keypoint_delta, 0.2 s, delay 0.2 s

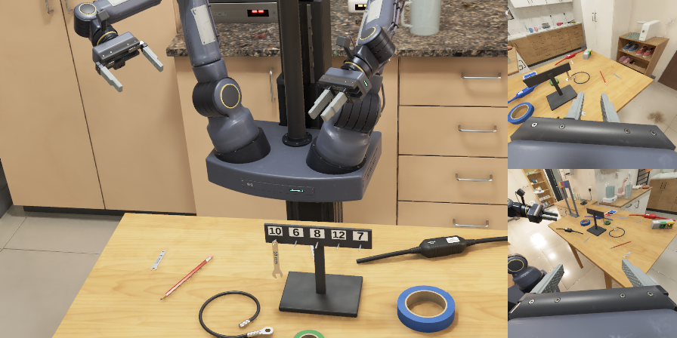R -344 774 1775, 60 45 -66, -77 10 -64, 110. L 82 817 1588, -65 42 -64, -63 17 75, 31. Base. Camera 1956, -4 51 86, 100 8 0

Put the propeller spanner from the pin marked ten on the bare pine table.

R500500500500500499500500499 L444562427532499462541506484 B500500500
